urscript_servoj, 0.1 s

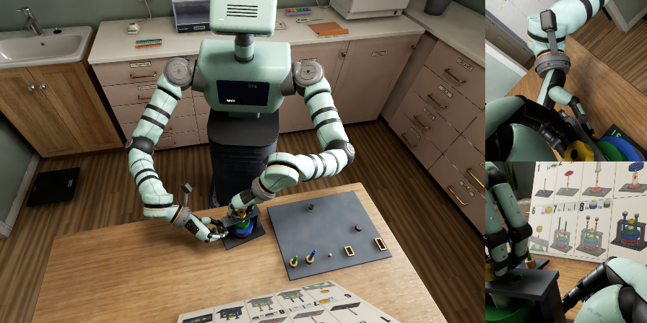R joints 62 36 -32 77 114 -64 36, 607 -28 61, -37 73 -57, 89 45 0, 4, tips 14 27 104, 13 51 105, 5 38 53. L joints 79 34 -34 87 104 -98 18, 584 24 119, 0 0 -100, -37 93 0, 19, tips 13 -23 104, 21 -55 105, 5 -53 105. Torso joints 149. Base. Camera 939 42 772, -64 -3 -77, -6 100 1
servoj([1.0856, 0.6320, -0.5558, 1.3516, 1.9875, -1.1240, 0.6257]) # right
rq_move(241) # right
set_thumb([0.014, 0.027, 0.104]) # right
set_index([0.013, 0.051, 0.105]) # right
set_middle([0.005, 0.038, 0.053]) # right
servoj([1.3702, 0.5968, -0.6013, 1.5175, 1.8211, -1.7064, 0.3106]) # left
rq_move(196) # left
set_thumb([0.013, -0.023, 0.104]) # left
set_index([0.021, -0.055, 0.105]) # left
set_middle([0.005, -0.053, 0.105]) # left
set_torso([0.149])
set_base([0.000, 0.000, 0.0000])

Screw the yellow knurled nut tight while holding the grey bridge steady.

servoj([1.0840, 0.6302, -0.5578, 1.3474, 1.9838, -1.1256, 0.6211]) # right
rq_move(255) # right
set_thumb([0.013, 0.059, 0.087]) # right
set_index([0.020, 0.019, 0.086]) # right
servoj([1.4420, 0.5194, -0.5725, 1.2629, 2.1387, -1.9069, -0.1479]) # left
rq_move(244) # left
set_thumb([0.013, -0.033, 0.102]) # left
set_index([0.019, -0.048, 0.103]) # left
set_middle([0.005, -0.047, 0.103]) # left
set_torso([0.148])
set_base([0.000, 0.000, 0.0003])
